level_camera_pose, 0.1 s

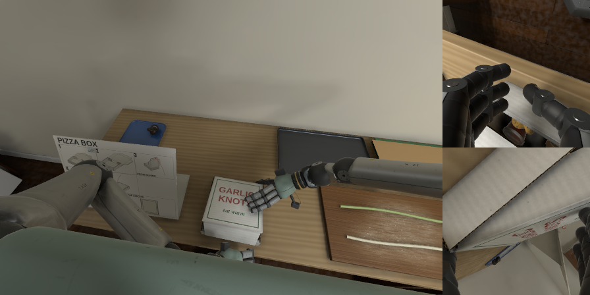R 129 668 268, -82 58 -4, -34 -54 -77, 126, tips 0 -76 144, 23 75 146, 0 75 146, -23 75 146. L 69 688 56, 51 84 19, -86 49 15, 14, tips 0 17 145, 23 -15 147, 0 -15 146, -23 -16 147. Base. Head 9 54. Camera 747, 0 81 58, 100 0 0
R532667317418558496466446423126t500500500i500500500m500500500r500500500 L517672264551584519414549515014t500500500i500500500m500500500r500500500 B500500500 E500500

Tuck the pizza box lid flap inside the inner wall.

R532667317418557496466446423126t500500501i500497501 L517669262551585512415550516014
